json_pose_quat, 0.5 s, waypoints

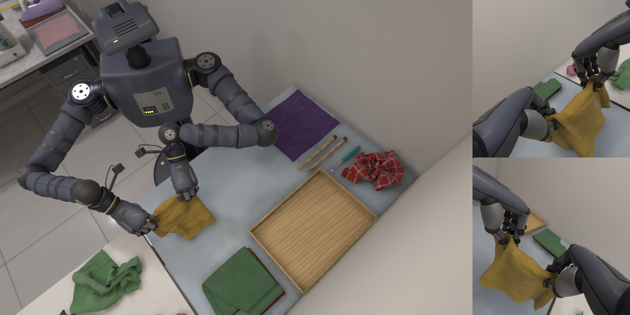R 546 -68 962, 2 26 -97, 72 66 19, 4, tips 15 36 125, 22 54 127, 3 56 126, -13 47 122, -28 49 109. L 492 36 963, 22 -14 -97, -97 -18 -19, 1, tips 15 -37 125, 22 -52 126, 3 -53 126, -13 -47 122, -27 -49 109. Base. Camera 871 203 1835, -48 4 -88, 23 97 -8
{"right": {"position": [0.546, -0.068, 0.962], "rotation": [0.043, -0.392, -0.911, -0.123], "gripper": 0.004, "thumb": [0.015, 0.036, 0.125], "index": [0.022, 0.054, 0.127], "middle": [0.003, 0.056, 0.126], "ring": [-0.013, 0.047, 0.122], "little": [-0.028, 0.049, 0.109]}, "left": {"position": [0.492, 0.036, 0.963], "rotation": [0.015, -0.757, 0.640, -0.130], "gripper": 0.001, "thumb": [0.015, -0.037, 0.125], "index": [0.022, -0.052, 0.126], "middle": [0.003, -0.053, 0.126], "ring": [-0.013, -0.047, 0.122], "little": [-0.027, -0.049, 0.109]}, "base": [0.000, 0.000, 0.000]}

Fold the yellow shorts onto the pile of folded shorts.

{"right": {"position": [0.574, -0.055, 1.016], "rotation": [0.006, -0.393, -0.896, -0.207], "gripper": 0.000, "thumb": [0.020, 0.076, 0.104], "index": [0.018, 0.029, 0.115], "middle": [0.004, 0.044, 0.121]}, "left": {"position": [0.521, 0.052, 1.017], "rotation": [0.087, -0.754, 0.624, -0.188], "gripper": 0.000, "thumb": [0.020, -0.074, 0.105], "index": [0.018, -0.028, 0.115], "middle": [0.005, -0.040, 0.120], "ring": [-0.012, -0.048, 0.121]}}
